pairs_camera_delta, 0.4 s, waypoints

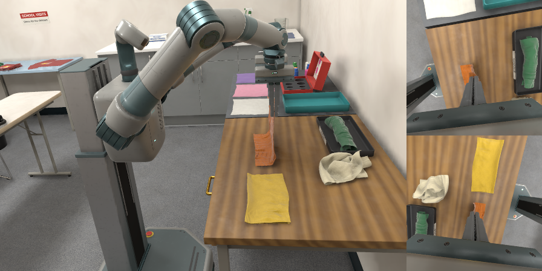R 254 -81 1205, 8 91 42, -99 2 16, 2. L 291 -178 1444, 8 90 42, 99 -2 -16, 2. Base. Camera 1497, -9 -90 -42

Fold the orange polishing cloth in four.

R: position x=+45 y=+31 z=+8 rotation rx=+0.0 ry=+0.1 rz=-0.2 grip=-2 | L: position x=+45 y=+31 z=+8 rotation rx=+0.0 ry=+0.1 rz=-0.3 grip=+1 | base forward=+0 left=+0 turn_left=+0.0
